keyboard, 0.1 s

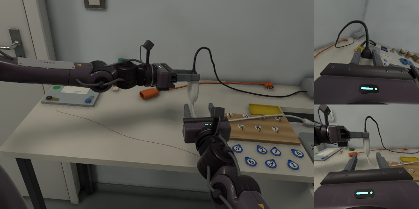R 134 403 593, -5 1 100, 100 -5 5, 58. L 125 357 706, 98 7 21, 22 -19 -96, 34. Camera 549, 2 55 83, 100 -4 0

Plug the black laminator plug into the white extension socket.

R> d1 r7 s19 L> a2 f4 w7 k5 q4 j1 x10
